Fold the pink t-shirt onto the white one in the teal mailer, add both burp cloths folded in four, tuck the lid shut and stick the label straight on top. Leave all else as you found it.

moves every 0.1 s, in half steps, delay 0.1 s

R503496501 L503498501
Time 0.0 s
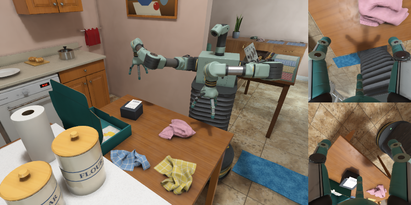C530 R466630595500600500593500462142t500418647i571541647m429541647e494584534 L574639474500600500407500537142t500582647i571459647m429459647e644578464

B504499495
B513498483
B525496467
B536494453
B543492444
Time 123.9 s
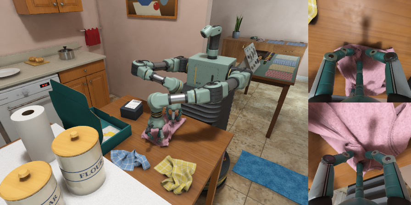C530 R527666487500600500513500599034t500474647i521513646m478512646e473594530 L500667444500600500400500496034t500525646i522487646m479487646e570600449

Rt500502500 Lm501501500
hold
Ri499500500
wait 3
R501490502 L503490501
R498478505 L500478504
R493458508 L499460507
R486442512 L499446512500498500500
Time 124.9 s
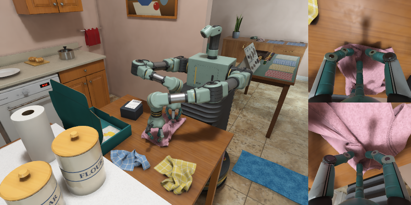C530 R527664488500600500513500599032t500476647i521512647m479512646e473593530 L500665444500600500400500496032t500524647i521488647m479488647e570599450

R475434513500502500500 L504438512500494500500
R464434513500504500500 L508436512500488500500
R454438512 L514440511500486500500
R447442511500504500500 L518444509500486500500
R443448511500504500500 L522450509500486500500
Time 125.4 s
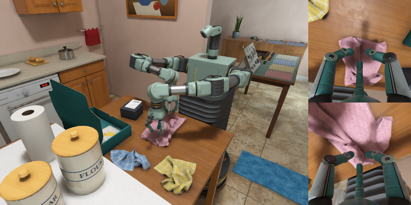C530 R520652490500600500515500599032t500476647i521512647m479512646e471586538 L500654446500600500401500490032t500524647i521488647m479488647e571592450

R440454510500504500500 L524454508500486500500
R436458510500504500500 L530460505500488500500
R432462507501504502500 L531464504500488500500
R431468505501504502500 L535468503500490500500e526490480
R428472505501504502500 L535472503500490500500
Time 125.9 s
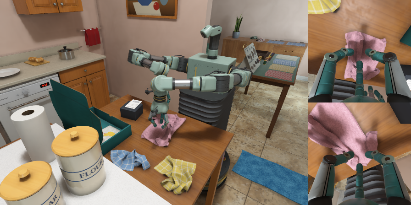C530 R506644492500600500518500598032t500476647i521512647m479512646e467580549 L505646448500600499402500481032t500524647i521488647m479488647e575585447

R428478505500504500500 L538476504500490500500
R426480504500504500500 L539482503500490500500
R426484504 L541486502502490499500
R426488504 L543488501502490499500
R434490502501502502500 L540492500
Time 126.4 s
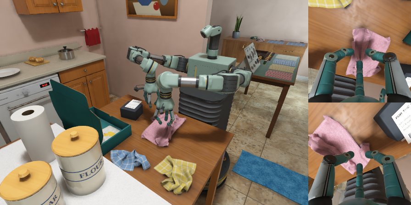C530 R491640493501600500521500598032t500476647i521512647m479512646e465579557 L512642448500600500403500474032t500524647i521488647m479488647e582583442

R445494501 L534494501500494500500
R464496500 L524496499
R483498502498502501500
hold
R501498502
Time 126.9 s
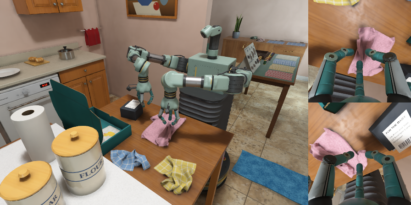C530 R482639493500600500522500598032t500476647i521512647m479512646e464578561 L517641448500600500404500471032t500524647i521488647m479488647e587582439

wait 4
R504496500
R506496499
hold
hold
hold
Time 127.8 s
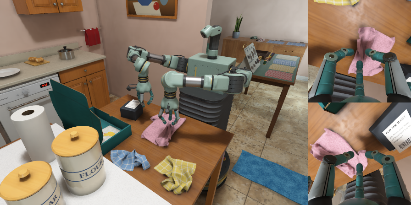C530 R482639493500600499522501598032t500476647i521512647m479512646e464579561 L517641448500600500404500471032t500524647i521488647m479488647e587582439

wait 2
L506498499 B500499500
L510498497 B500497500
L513498494 B500494500
R501498502 L516498492 B500492500
L519498488 B500491500
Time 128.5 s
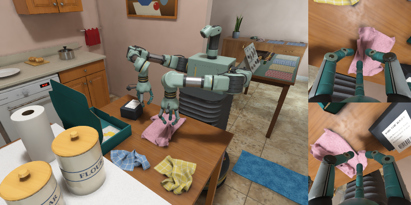C530 R481639493500600500522500598032t500476647i521512647m479512646e463579562 L517641448500600500404500471032t500524647i521488647m479488647e587582439

L524498486 B500489500
L529496481 B500488500
L530496480 B500486500
L532496479 B500485500
L534498479 B500484500
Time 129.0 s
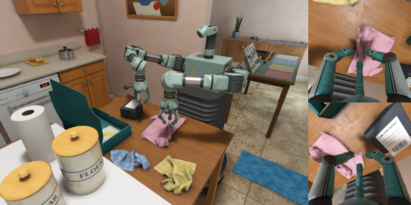C530 R476639497500600500522500598032t500476647i521512647m479512646e458579566 L517641448500600500404500471032t500524647i521488647m479488647e587582440

L536498478 B500484499
L537498475 B500484499
L537498475 B500484500
L537498475 B500484500
L536498478 B501484500
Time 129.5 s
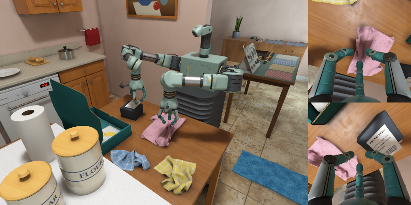C530 R469639502500600499522501598032t500476647i521512647m479512646e452579571 L516641448500600500404500471032t500524647i521488647m479488647e587582442

L534496479 B501485500
L531498478 B500486500
L530498480 B500488500
L530498483 B500489500
L524498486 B500491500
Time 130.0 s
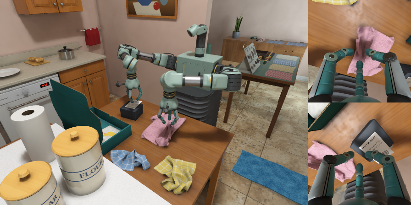C530 R463639507500600499522501598032t500476647i521512647m479512646e446579576 L516641448500600500404500471032t500524647i521488647m479488647e587582444

L521498487 B500493500
L515498490 B500495500
L513498494 B500496500
hold
hold
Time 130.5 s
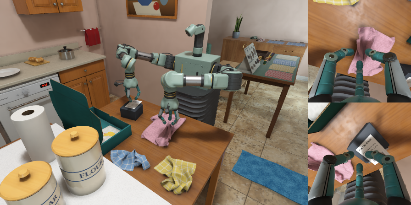C530 R460639509500600499522501598032t500476647i521512647m479512646e443579578 L517641448500600500404500471032t500524647i521488647m479488647e588582445

hold
L497504499500502500500
L489512496500506500500
L477524494500510500500
L469532491500512500500
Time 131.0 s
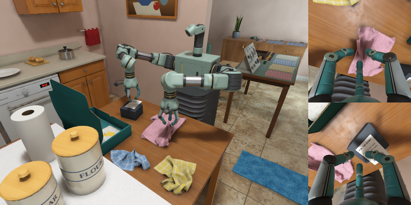C530 R460639509500600499522501598032t500476647i521512647m479512646e443579578 L516642447500600500404500472032t500524647i521488647m479488647e587582445

L464538491500514500500
L462540490501514502500
L462540490501514502500
L463540489499514503500
L470534493498512501500
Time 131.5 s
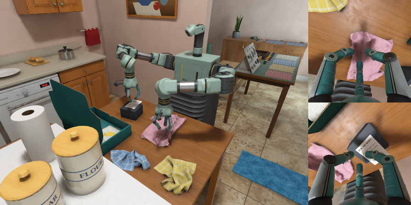C530 R460639509500600500522500598032t500476647i521512647m479512646e443579578 L509650445500600500402500481032t500524647i521488647m479488647e580587447

L477526494498510501500
L487514497500506500500
hold
hold
hold
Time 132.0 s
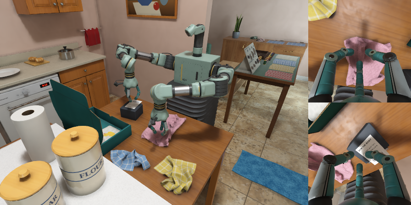C530 R460639509500600499522501598032t500476647i521512647m479512646e443579578 L504655444500600500401500487032t500524647i521488647m479488647e575591448

R521498496
R539498489500498500500
R571500480
R592500474500496500500
R606502469
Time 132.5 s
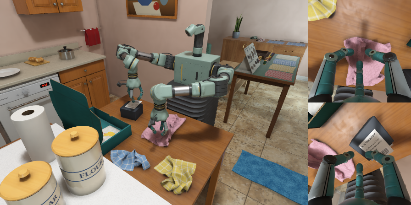C530 R467639507500600499521500598032t500476647i521512647m479512646e443579575 L504655444500600500401500487032t500524647i521488647m479488647e575591448

R610502469500496500500
R612506469500496500500
R612508469500496500500
R611510467500496500500
R611510467500496500500
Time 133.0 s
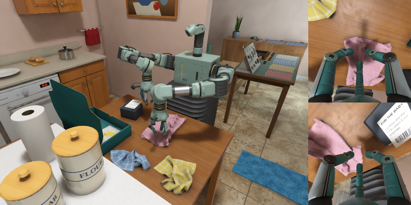C530 R489641500499600500519500598032t500476647i521512647m479512646e449578560 L504655444500600500401500487032t500524647i521488647m479488647e575591448

R611512467
R609516468500496500500
R606522467
R605530468499496498500 L501498502
R602534467499496498500
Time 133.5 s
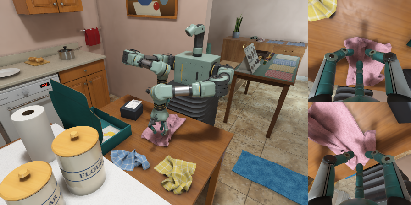C530 R511645493499600500516500599032t500476647i521512647m479512646e459580542 L504655444500600500401500487032t500524647i521488647m479488647e575591448

R598538469499496498500
R585536473500496500500
R568530479
R541518488
hold
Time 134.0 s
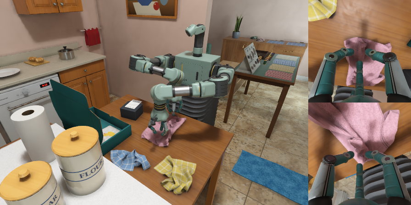C530 R528652487499600500514500599032t500476647i521512647m479512646e471585527 L504655444500600500401500487032t500524647i521488647m479488647e574591448

R505500502
R502498504
hold
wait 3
R497498504
hold
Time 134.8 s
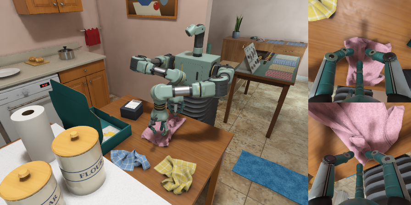C530 R530653486499600500514500599032t500476647i521512647m479512646e473586526 L504655444500600500401500487032t500524647i521488647m479488647e574591448

hold
hold
hold
R499502503 L501502502
R498508501 L501506502
R497518499 L503514501
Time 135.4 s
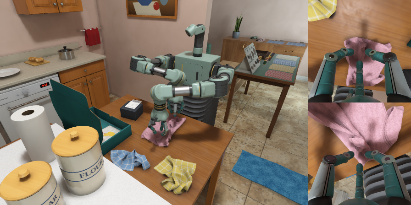C530 R529653486500600500514500599032t500476647i521512647m479512646e472586526 L504656444500600500401500487032t500524647i521488647m479488647e574591448

R496524497 L503520501
R494528496 L503526501
R493528495 L503528501
R494530496 L504528503
R494530496 L503526501
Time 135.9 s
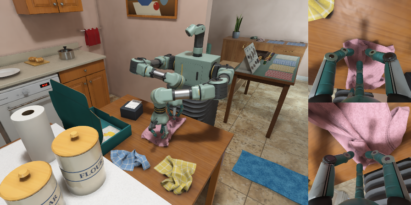C530 R528659485500600500514500599032t500476647i521512647m479512646e472589525 L504661443500600500401500487032t500524647i521488647m479488647e574594448

R496530496 L503526501
R493528495 L503526501
R494530496 L504528500
R494528496 L503526501
R496524496 L503522501
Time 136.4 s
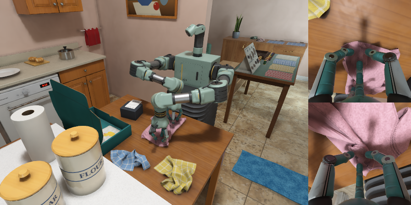C530 R527665484500600500513500599032t500476647i521512647m479512646e472594525 L505667443500600500401500487032t500524647i521488647m479488647e575597447

R496518497 L504516503
L504510503
R501504502
R501500502
hold
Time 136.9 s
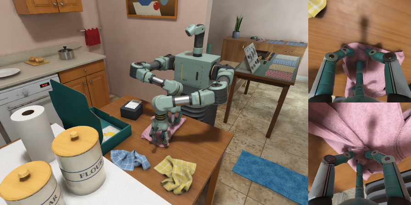C530 R526669483500600500514500599032t500476647i521512647m479512646e471596525 L505670443500600500401500487032t500524647i521488647m479488647e575600447

hold
hold
hold
L499496503
L497496504
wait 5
Rt500505500i495497500m504498500 Lt500495500i496502500m504502500
hold
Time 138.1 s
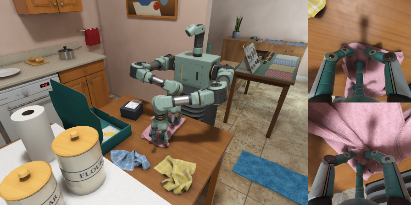C530 R526669483500600500514500599032t500476647i521512647m479512646e471596525 L505670443500600500401500487032t500524647i521488647m479488647e574600447

Rt500505500i495497500m504498500 Lt500495500i496503500m504502500
Rt500505500i495497499m504498500 Lt500494500i495503500m504503500
Rt500505500i495497499m504498500 Lm504503500
Rt500505500i495497500m504498500 Lt500494500i495503500m504503500
Rt500505500i496497500m504497500 Lt500494500i495503500m505503500
